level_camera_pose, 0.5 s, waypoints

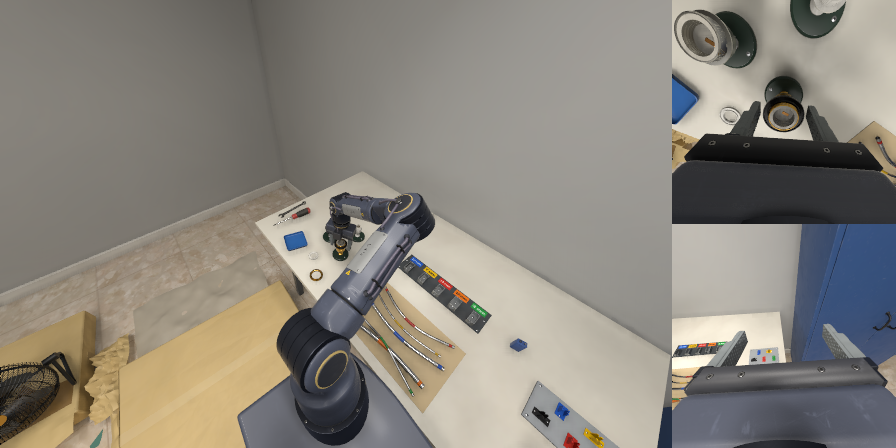R 451 231 -242, 78 37 51, 57 -9 -81, 110. L 20 730 604, 0 100 0, 92 0 -40, 66. Base. Head 55 45. Camera 799, 0 71 71, 100 0 0
R613558189578537551557491419110 L505683401500600500592500460066 B500500500 E500500

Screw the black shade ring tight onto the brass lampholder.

R613558189578537551557492418110 L505682401500600499599500514049
